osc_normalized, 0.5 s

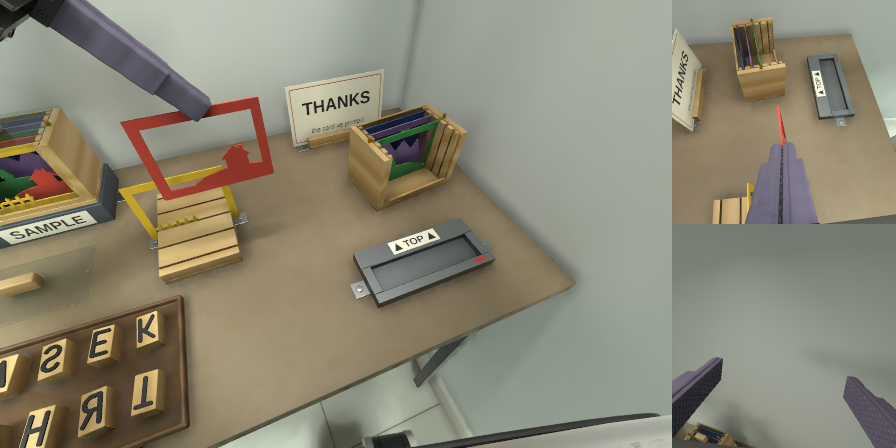R 602 -60 609, 67 64 -37, 53 -77 -36, 128. L 450 95 231, 9 -60 -79, -96 -26 9, 1. Camera 146 -10 387, 63 -8 -77, -13 -99 0

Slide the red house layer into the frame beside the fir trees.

[0.000, 0.000, 0.000, 0.000, 0.000, 0.000, -1.00, 0.204, -0.672, 0.002, 0.019, -0.039, 0.047, 1.00]
